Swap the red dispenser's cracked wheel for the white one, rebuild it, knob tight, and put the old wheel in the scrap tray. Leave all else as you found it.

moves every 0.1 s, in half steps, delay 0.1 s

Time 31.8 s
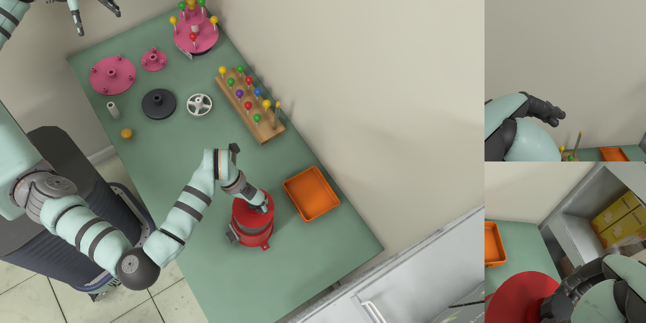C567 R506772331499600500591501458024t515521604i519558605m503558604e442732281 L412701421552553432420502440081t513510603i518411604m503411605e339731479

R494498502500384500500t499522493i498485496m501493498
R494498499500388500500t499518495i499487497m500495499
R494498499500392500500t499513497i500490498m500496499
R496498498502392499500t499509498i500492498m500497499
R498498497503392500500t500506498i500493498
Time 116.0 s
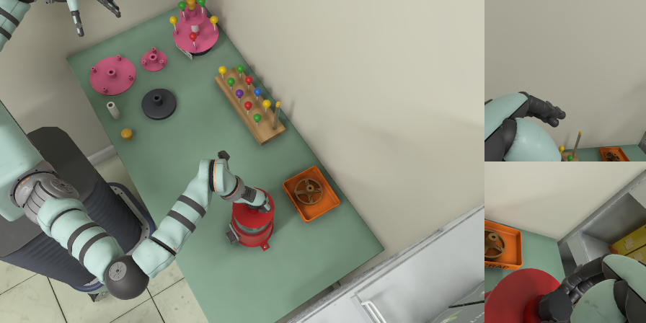C567 R505772330498600500597501474031t515518605i518561605m504562605e437729276 L412701421552553432420502440081t513510603i518411604m503411605e339731479

R496492505502386499500i500501500m500499500
R498492501503392498500
R500494500503392498500t498504501i500495500m500501501
R499494498503390498500
R497496500502412499500i500495500m500501500
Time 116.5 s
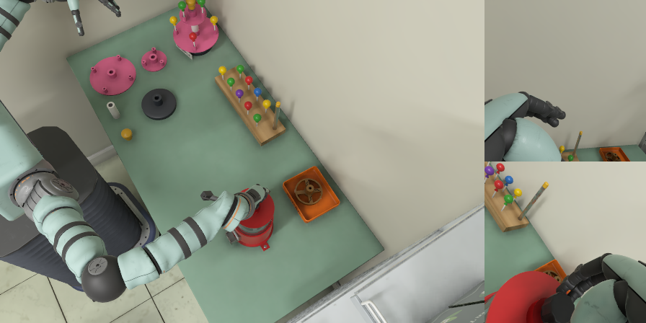C567 R505771330499600499564501577032t513518604i518561605m504563605e430717274 L412701421552553432420502440081t513510603i518411604m503411605e339731479

R496496501502458499500t500503499m500498499
R494496502500514500500t501517495i499489497m500493498
R494494502500566500500t503528489i499482494m500489497
R496494501499598498500t503529489i499481494
R496494501499606498500t504531487i499479492m500490497
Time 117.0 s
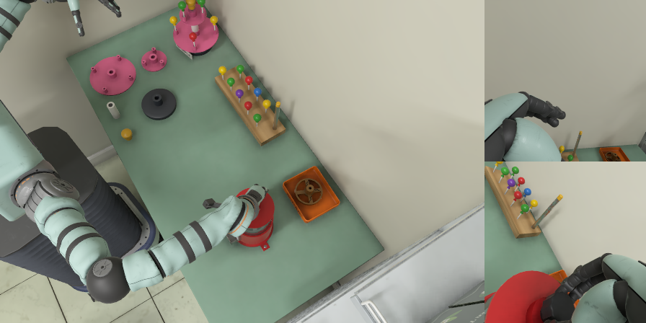C567 R505772330500600499559501581025t512522604i518559605m504559604e431719274 L412701421552553433420502440081t513510603i518411604m503411605e339731479

R497496502500606500500t504528489i499480493e505500504
R498496501502608499500t505524491i498482494m500491497
R500494500500612497500t506519494i498486496m500493498
R500494497499614498500t506514496i498490497m500495499
R500496497499614498500t504511497i499492498m501497499
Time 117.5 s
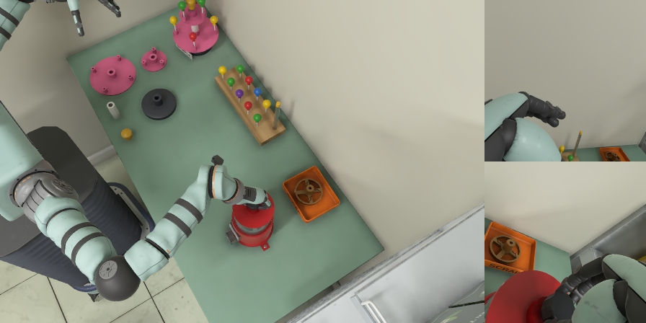C567 R505772331498600500598502482024t512522604i518559605m503558604e434723275 L412701421552553433420502440081t513510603i518411604m503411605e339731479

R499496498499612498500t501509498i499493499m501499500
R498494501496590498500t500506499i500496499e547514570 Le500500500
R498492501496544498500t500502500i500499500m499500500
R496494498497492500500t501500500i500501500m499500500
R495496496498440501500t501500500i500502500m499501500
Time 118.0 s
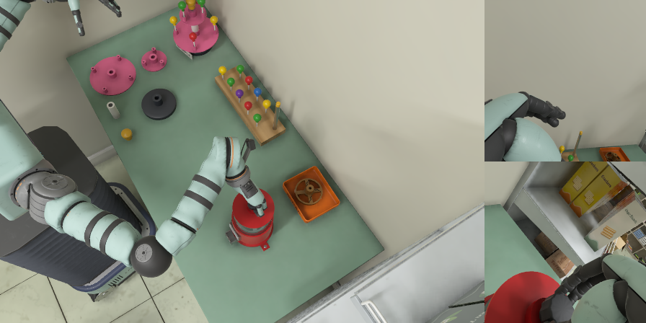C567 R506772331499600501562501421027t512519605i518558605m503558605e447736288 L412701421552553432420502440081t513510603i518411604m503411605e339731479

R496496498500404500500t501499500i500503500m500502500
R494496499500390500500t500499500i500503500m500503500
R494494502500386500500t500497499i500503500m500503500
R495494503500384500500t499497499i500501500m500501500
R495494503502388499500t499497500
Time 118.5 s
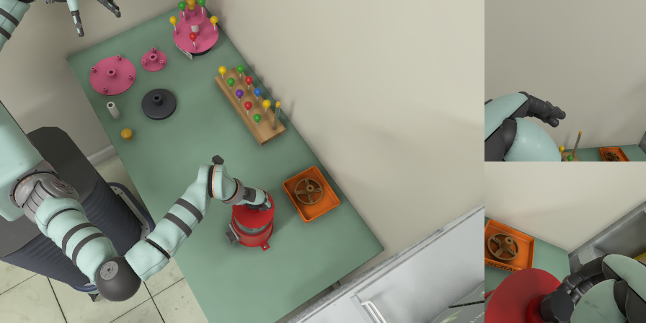C567 R505772330498600499600502502033t514517604i518563605m503562605e434724275 L412701421552553433420502440081t513510603i518411604m503411605e339731479

R498492501504392499500
R500492500504394499500t499504500m501500500
R499496498502392499500t499505500
R496496498502404499500t500505500
R496496501502448499500t500501500i499499500
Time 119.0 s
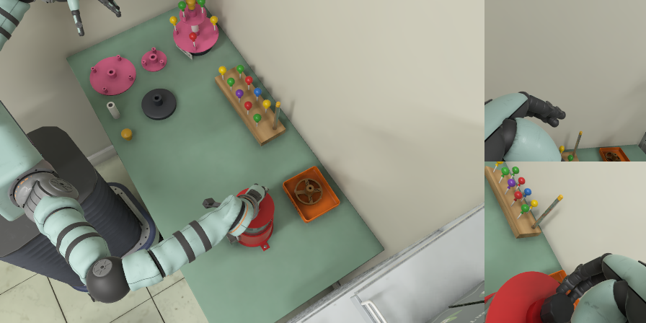C567 R505771330500600499559501581032t513517604i518563605m503562605e431720274 L412701421552553432420502440081t513510603i518411604m503411605e339731479

R497496502500500500500t501513497i499490498m500495499
R496496501499556498500t503529489i499479494m500489497
R496496501499594498500t505541479i499472489m500485495
R494494502500606500500t505538481i499474490m500489496
R497496502500606500500t506535483i497475490m501488496
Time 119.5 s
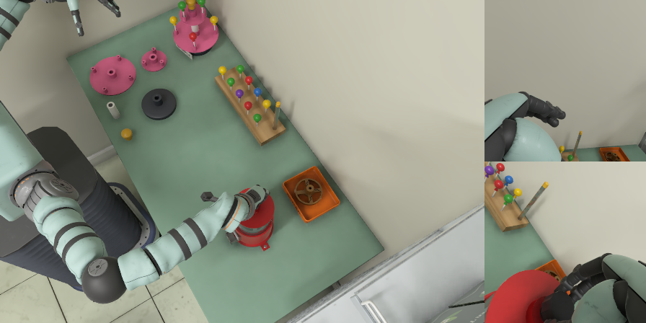C567 R505772330500600499571501570023t512523603i520558605m503558604e429717273 L412701421552553433420502440081t513510603i518411604m503411605e339731480

R498496504500608500500t509529487i494480493m501489497
R498496501500610497500t510523492i495485495m501492498
R500496497500612497500t510516495i497489497m501495499e568606523
R500496497499614498500t509511497i497492498m501496499
R500496500497612500500t505509498i498494499m500499500
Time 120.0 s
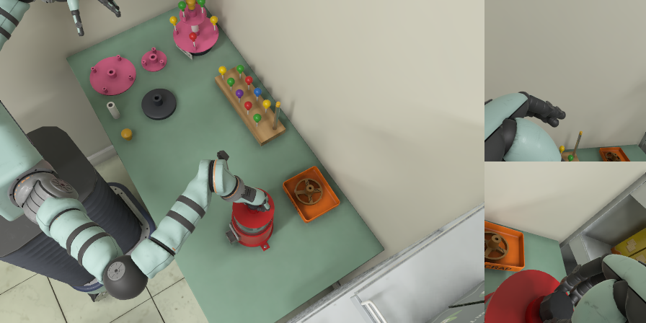C567 R505772330498600501597502476023t512522604i519559605m503558604e437728276 L412701421552553433420502440081t513510603i518411604m503411605e339731479

R500496500496598498500t501506499i499496499
R501494502496554498500t499503500i500499500
R498494501497502500500t498501500i501501500m500501500
R496496498500448500500t500501500i501502500m500501500e480492468
R495498496500410500500t500500499i501502500m500502500
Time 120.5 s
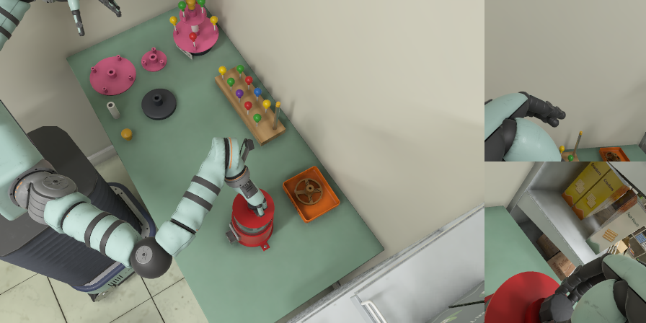C567 R506772331499600500564501423027t513519605i518559605m503558605e447737287 L412701421552553432420502440081t513510603i518411604m503411605e339731479

R494496499500392500500t500499499i500503500m500503500
R496494501500386500500t499497499i500504500m500504500
R495494503500384500500i500501500m500502500
R495494503500386500500t499497500
R497492500502390499500i499500500m500501500
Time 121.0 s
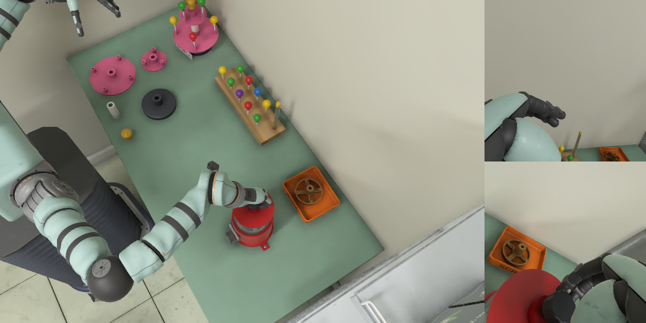C567 R505772331498600499600502509034t513516604i519563605m503562605e432719274 L412701421552553433420502440081t513510603i518411604m503411605e339731479

R499492498503396498500t499502501i499498500
R500494497502396499500t500505500i499495500
R499496498502404499500t500505500
R496496501502438499500t500502500i500499500
Rt501510498i500494498m501497499
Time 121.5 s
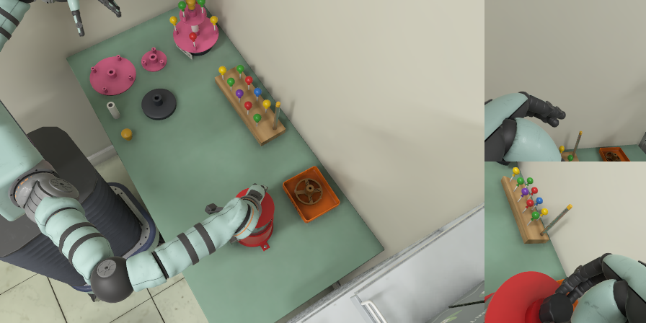C567 R505771330500600500548500587030t513519604i518560605m503563605e432722274 L412701421552553433420502440081t513510603i518411604m503411605e339731479

R493496500500496500500t502526492i499483495m501491498
Rt503532487i499479493m501489497
Rt503531486i499479492
Rt503527489i500480493m500493498
Rt502524491i500483494m500494498
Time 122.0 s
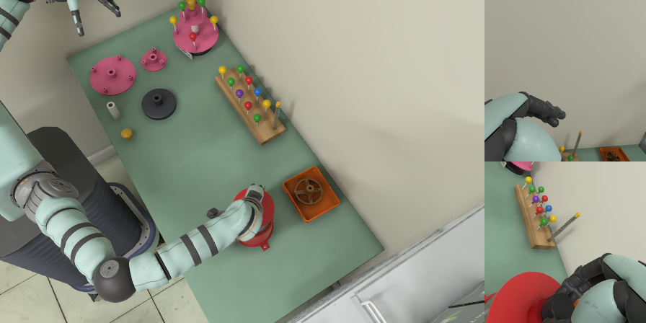C567 R505771330500600500539500592024t513523604i517558605m504559604e433723274 L412701421552553433420502440081t513510603i518411604m503411605e339731479

R498496501500526500500t502521492i499485495
R498496501498570501500t501516495i499489497m500496499
R498496501497598500500t501515495i499490497m500497499
R498496501499606498500t501513497i499491498m500498500
R498498501502606499500t501510497i499492498
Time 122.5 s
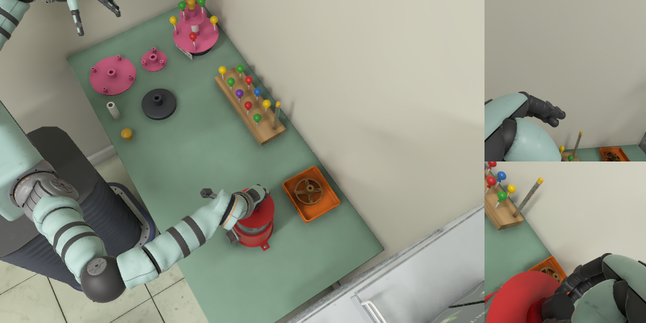C567 R505772331499600498581502558025t512522604i518558605m504560604e429717273 L412701421552553432420502440081t513510603i518411604m503411605e339731479

R500498500502608499500t502511497i499491498
R500496497502612499500t503514496i499490497
R501496494500614497500t504519494i499487496m500495498
R499496496499614498500t503523492i499484495m500494498
R498496497497612500500t502525491i499484495
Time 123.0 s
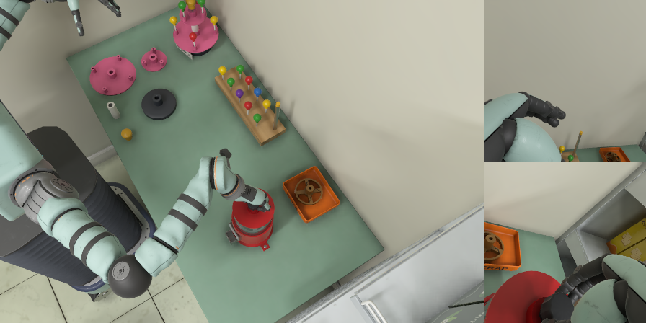C567 R506772331499600501591502460025t514521604i518558605m504559604e438731277 L412701421552553433420502440081t513510603i518411604m503411605e339731479

R499494498497586500500t500514496i499491498m500497499e546510568 Le498502501
R499494498496538498500t500501500i500499500m500501500
R495496496499486498500t501499500i500502500m500501500
R494498495501436502500t501499500i500502500m500502500
R495498496501402502500t500499500i500503500m500503500
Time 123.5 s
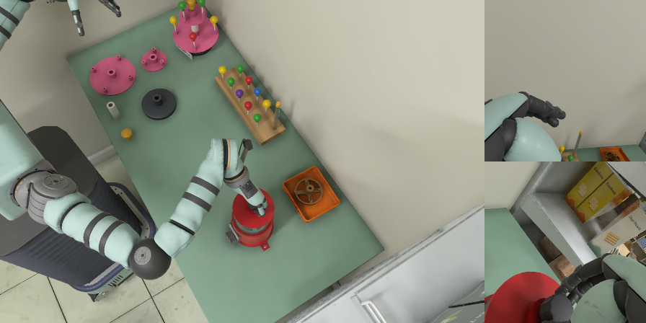C567 R506772330499600500571501430028t514519604i518559605m503559604e447736287 L412701421552553432420502440081t513510603i518411604m503411605e339730479

R497496500500388500500m500502500
R495494503500384500500i500501500
R493494507500384500500
R495492506502388499500t500499500
R497492502503392498500
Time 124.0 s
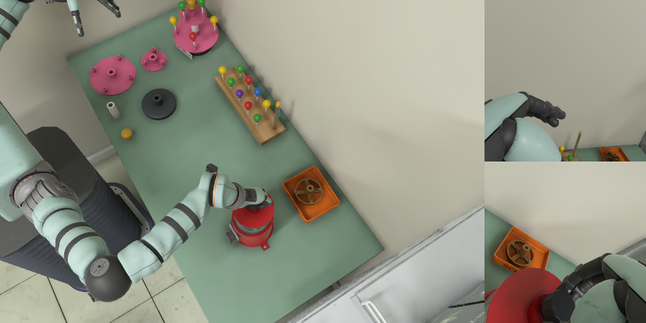C567 R505772330498600498599502515032t514518604i518562605m503562604e431718274 L412701421552553433420502440081t513510603i518411604m503411605e339731479

R499492498503392498500t499504500i499501500m500501501
R500494497503392500500t499509498i499495499m500499500
R497496500503406500500t501524493i499485497m500493499
R497496502503452498500t504537482i499475491m501487496
R497496502500508497500t504540477i499472488m501486495
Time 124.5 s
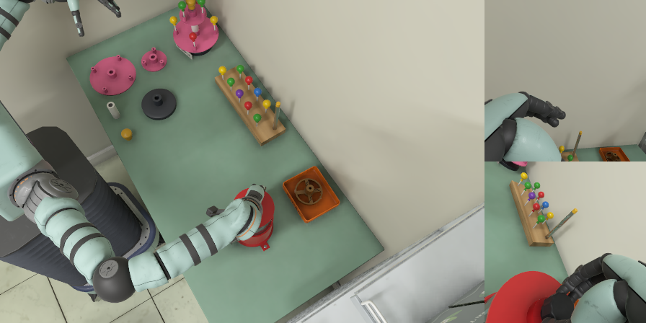C567 R505772330500600499543501590025t514522604i517560605m503561604e433722274 L412701421552553433420502440081t513510603i518411604m503411605e339731479

R497496502497562500500t503539479i500473489
R498496501498596501500t503536482i499476491m500488497
R498496501500606500500t503532485i498479493m500490497
R500498500500606500500t502526490i501483495m500492498
R500498500500608497500t501518494i499488497m500494498
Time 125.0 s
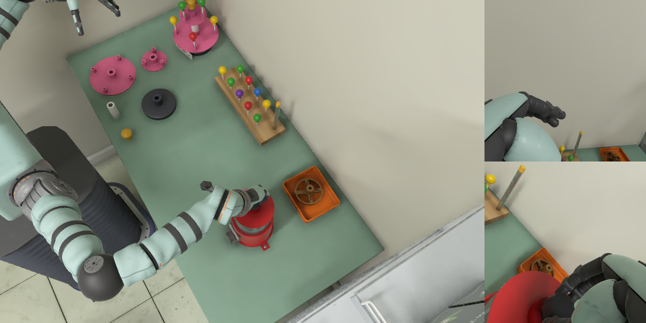C567 R505772331498600499589502545023t513523604i518559605m503560605e429715274 L412701421552553432420502440081t513510603i518411604m503411605e339731479

R500498497500610497500t501513496i499492498m500497499
R501498494500614497500t501509498i499495499m501498500e571618524
R501498494499614498500t501507499i499496500m501499500
R500498497497610500500t499508498i499495499
R499496498497594500500t499507499i499497500
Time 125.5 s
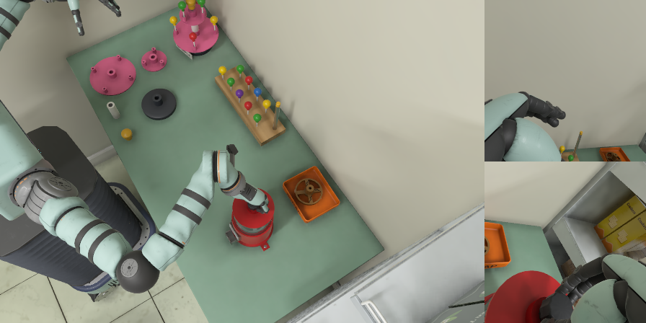C567 R506772331499600501589501454026t514521604i518559605m504559605e442734279 L412701421552553432420502440081t513510603i518411604m503411605e339731479

R498496497496550498500t500503500i500500499e524496542 Le500500500
R498496497497498500500t501500500i500501500m500501500
R495498496501444502500t501500500i500502500m500502500
R493500497501406502500t501500499i500503500m500503500
R494498499500390500500t500499499i500503500m500503500
